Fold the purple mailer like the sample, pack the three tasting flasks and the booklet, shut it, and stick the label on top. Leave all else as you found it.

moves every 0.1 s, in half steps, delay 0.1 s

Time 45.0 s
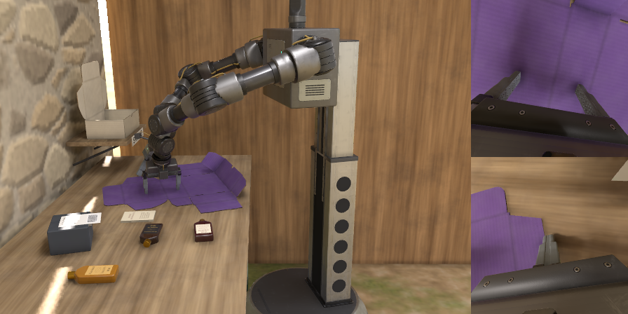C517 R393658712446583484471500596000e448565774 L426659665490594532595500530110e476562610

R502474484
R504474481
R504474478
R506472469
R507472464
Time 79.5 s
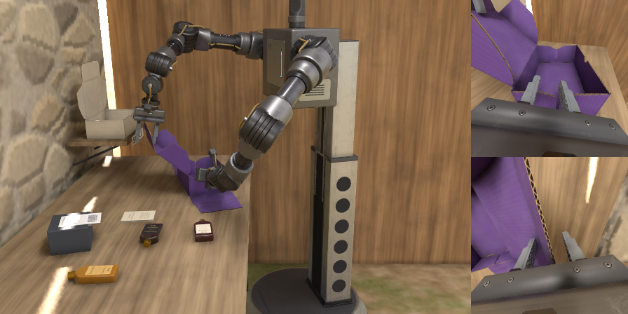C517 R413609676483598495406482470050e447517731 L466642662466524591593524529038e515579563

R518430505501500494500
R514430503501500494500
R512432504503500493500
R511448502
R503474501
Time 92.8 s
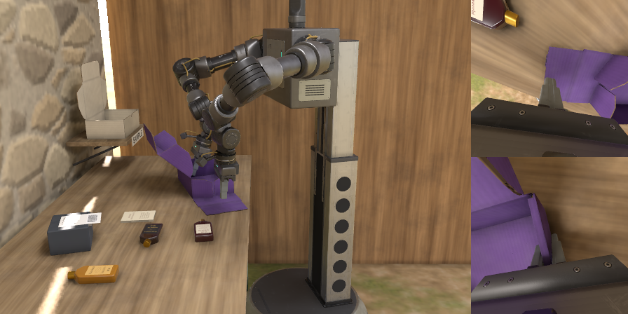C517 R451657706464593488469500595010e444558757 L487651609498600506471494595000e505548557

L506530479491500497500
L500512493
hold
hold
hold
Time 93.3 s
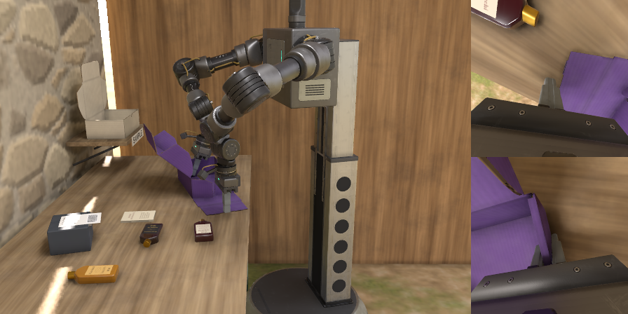C517 R451657706464593488469500595010e444558757 L489656605500600500470500595000e505550558

hold
hold
L498500501
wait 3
L472488545521498506500
L446474589542496513500
L435470611552494516500
L436474613551494514500e512524497
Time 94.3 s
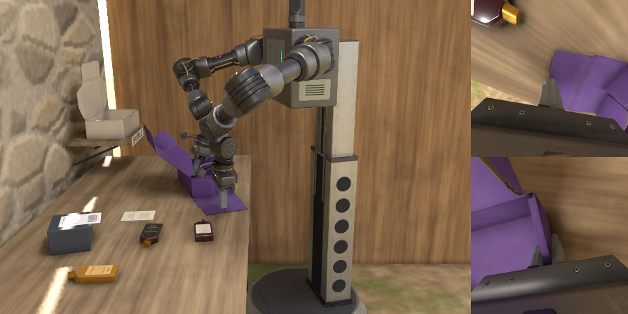C517 R451657706464593488469500595010e444558757 L482653616494598518469481593000e508552556

L442482618546498515500e498530508
L451490617541500514500
L463498599526500509500
L471500579
L475500567
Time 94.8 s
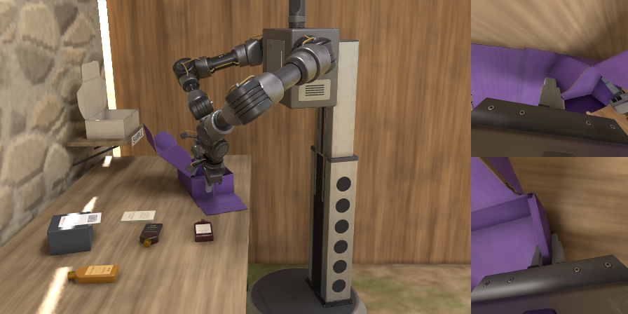C517 R451657706464593488469500595010e444558757 L470650645484587547471450582000e504559562

L475502560
L485502539
L496502508
L512500456491500497500
L528502412481500493500e520462465
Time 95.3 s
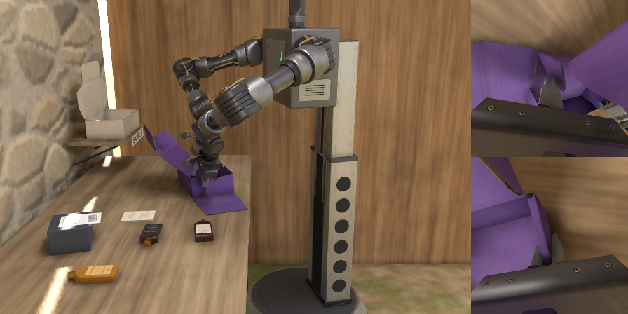C517 R451657706464593488469500595010e444558757 L468650650484588545471452583000e499560567

L535502387476500492500e527454458
L539502385474500491500e532458457
L544504389473500489500e527464468
L549508390468500488500
L561516397461500485500
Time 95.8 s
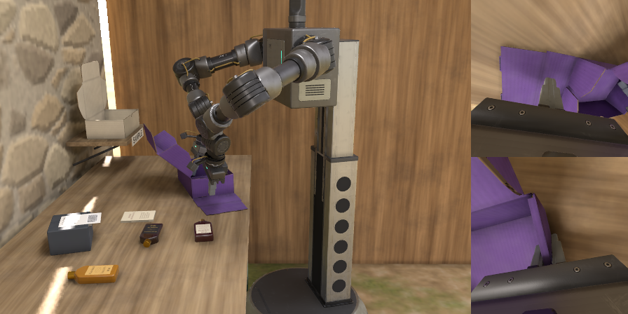C517 R451657706464593488469500595010e444558757 L478650624491596527468472590000e506550557

L567522407458500485500
L555528432466500489500
L533530456478500493500
L515522480
hold
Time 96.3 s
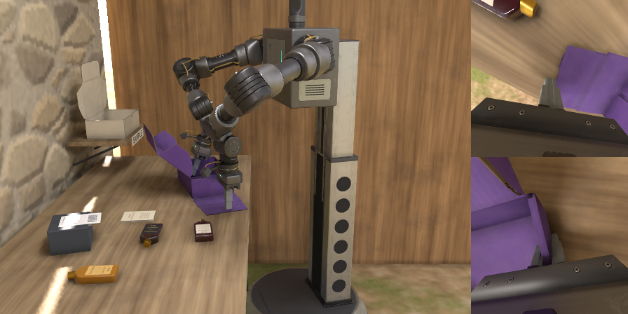C517 R451657706464593488469500595010e444558757 L491656606500600501466499594000e506551558

L497502499499500498500
hold
hold
L493512512
L490524521
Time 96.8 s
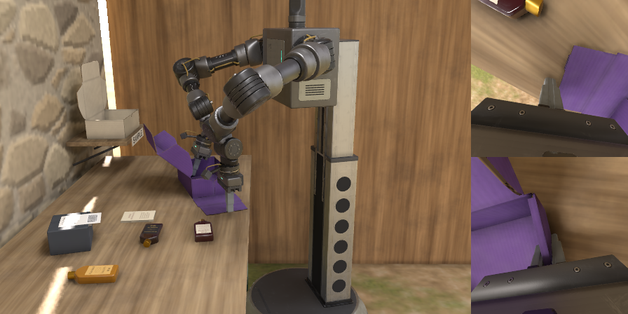C517 R451657706464593488469500595010e444558757 L491656606500600500466500594000e505552559

L492524520
L495516511
L494508509
L493504514
L492494517e484494513
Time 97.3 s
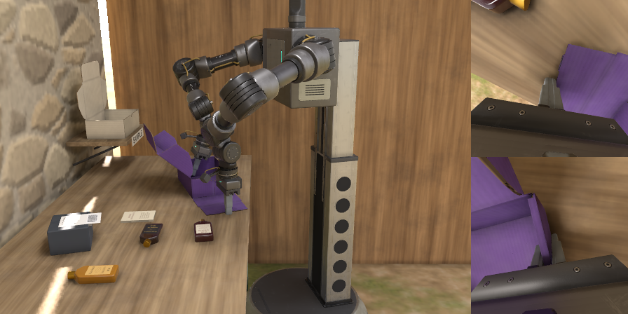C517 R451657706464593488469500595010e444558757 L490660610500600500466500594000e502555562

L494482513503500501500
L492468517521500506500
L491458526539500512500
L488452532550500517500
R493516497 L485452539550500517500
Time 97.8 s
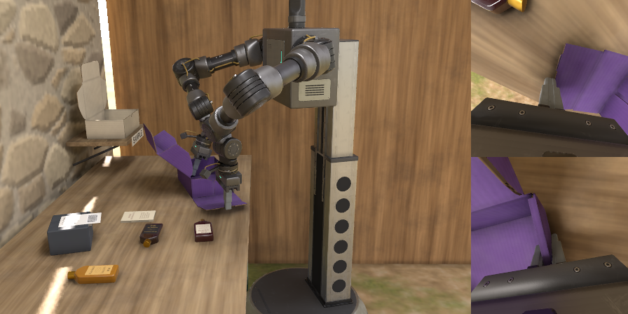C517 R450657706464593488469500595010e444558758 L489653612494598518467481592000e513550552

L480462552547502517500
L476478562543502514510
L476498564537500512500
L480504552529500512532e513528501
L485492542529500512500
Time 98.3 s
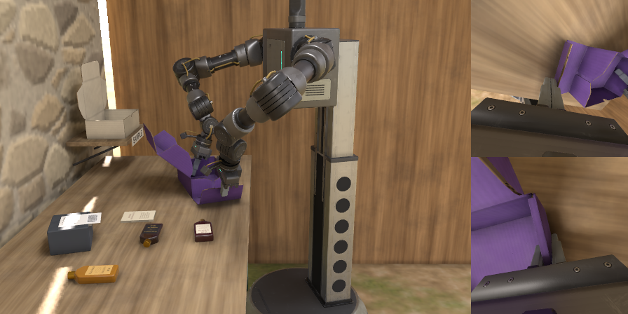C517 R450657706464593489470500595010e444558758 L485648623484587546471451582013e525554546

L485476542534500511538
L485476542536500510500
L485488542537500512540
L487510531537498512500
L493526514532498512500
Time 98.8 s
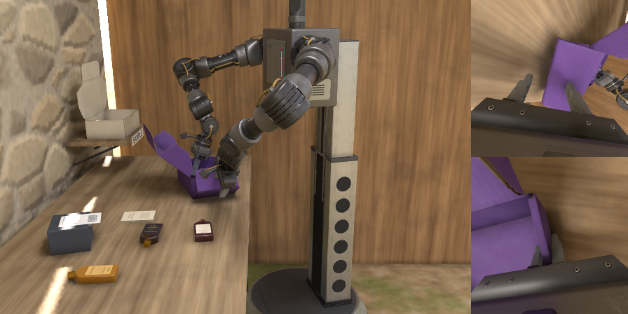C517 R450657706464593489469500595010e444558757 L481644634476567570477426564081e531561546

L495522503520500508500
hold
L497504502
hold
hold
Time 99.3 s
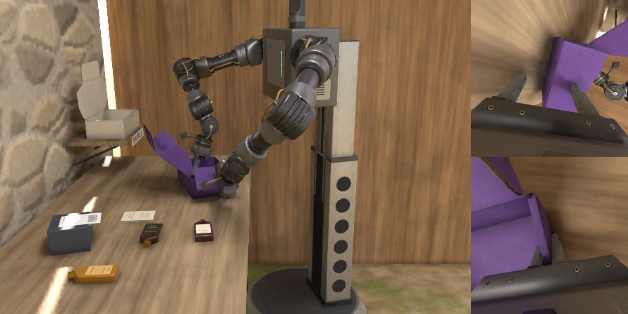C517 R450657706464593489470500595010e444558757 L481647635473557578481418554086e533565546

hold
L490502521506500501495
L482496541512500504481
L480482552503500501500
L480468549484500494470
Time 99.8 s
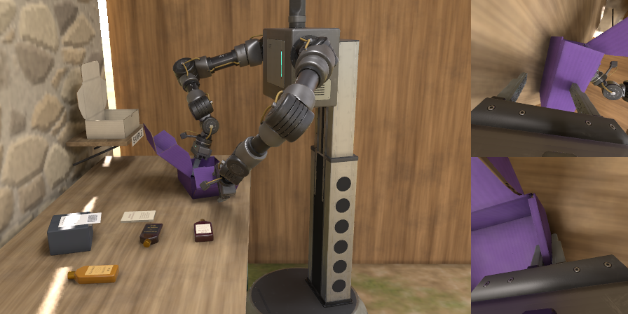C517 R450657706464593489470500595010e444558758 L479646640472552580483415549075e531568548

L477468559467500486500e417462527
L476478564453500483497
L478494558436500487500
L485506539423498494497
L486514519417494498500e320426666
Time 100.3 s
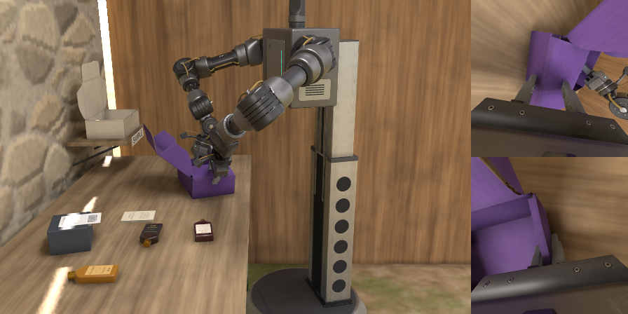C517 R450657706464593489469500595010e444558758 L475641653478581555475441577048e501557563

L484518501415492499495e332430706
L479524490417488502500e365450730
L474530486422484509497e405476742
L473548477432484517500e443494731
L474566472447486521500e479524692
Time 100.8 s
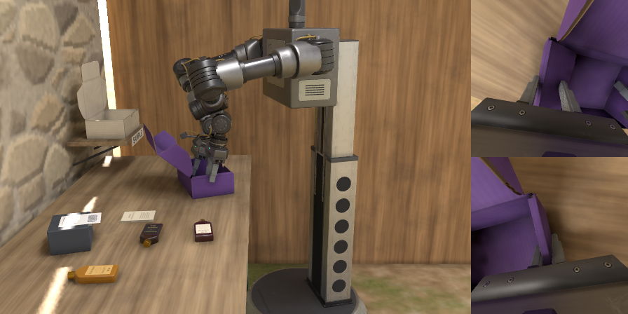C517 R450657706464593489470500595010e444558757 L471648653473595485465505594040e471547617

L481554475463490517500
L492528484480494506500
L497508492491496501500
L497504495497498499490
L498502494497498499490
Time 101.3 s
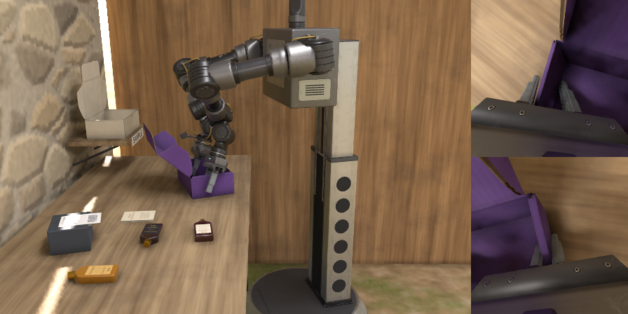C517 R450657706464593489470500595010e444558758 L469655649468589467459518590041e471552633

L499500488499500498490
L499500491500500500490
L497500492497500499490
L497500495496498498490
L498502497496498498490
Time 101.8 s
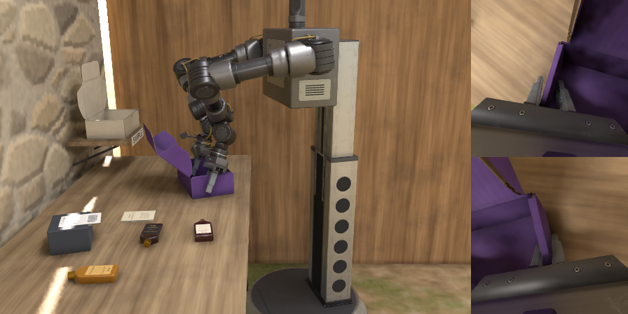C517 R450657706464593489470500595010e444558758 L469654648467589469460517590024e471551631

L497502499496498498490
L496502501494496499490
L496502501501500502490
L494502502512504504490
L493502504516506506492
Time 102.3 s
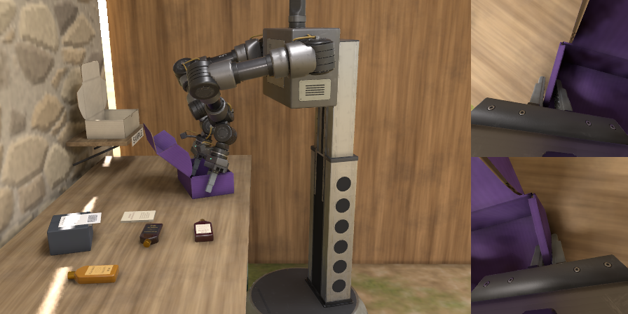C517 R450657706464593488470500595010e444558758 L469654648464590475463511592015e471551625

L492502503515506504493e505506451
L494502502509504503494e506510462
hold
hold
hold
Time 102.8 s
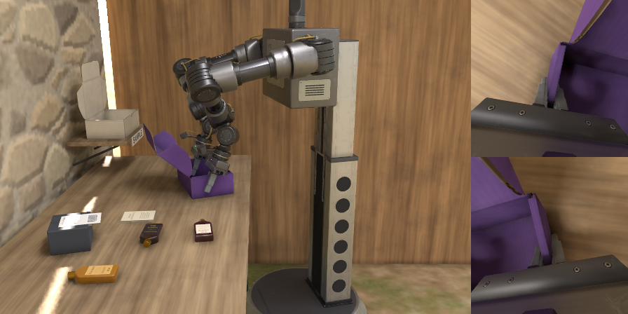C517 R450657706464593489470500595010e444558757 L469654649460591486468500595008e472552617

R493516497497500509508 L497508499500498500508
L497516499
L497524499e507526496
L497528499500500500508e509534489
L497532499e511540483
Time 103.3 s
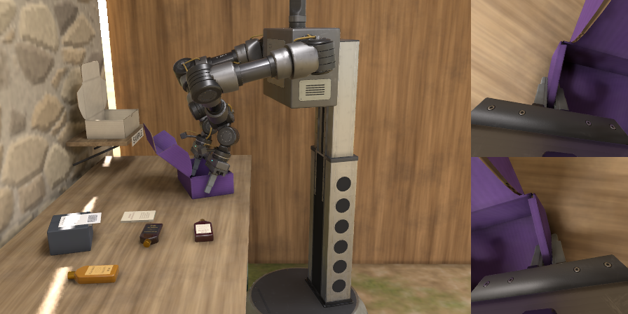C517 R450657706464593489470500595010e444558758 L469655649461591486467500595009e473554615

L494534499e512544492
L493532497
R495516496497500509514 L493528497497500507514
R493516497 L492528498
hold
